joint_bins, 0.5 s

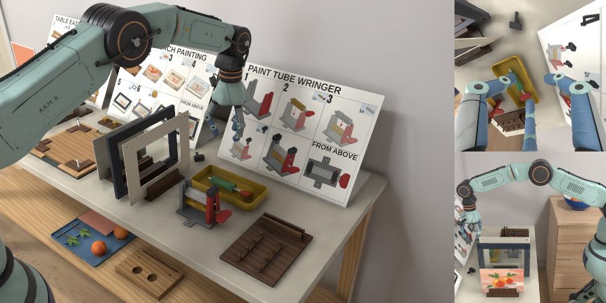R joints -11 53 50 -2 72 49, 638 123 140, -3 -1 -100, 79 -62 -2, 54, tips 0 -35 147, 30 17 147, -30 17 147. Torso joints 281. Base. Camera -18 -660 697, 55 66 -52, 77 -64 0

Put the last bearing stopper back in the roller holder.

103 159 86 126 143 197 96 128 128 128 128 128 128 128 128 128 128 128 128 128
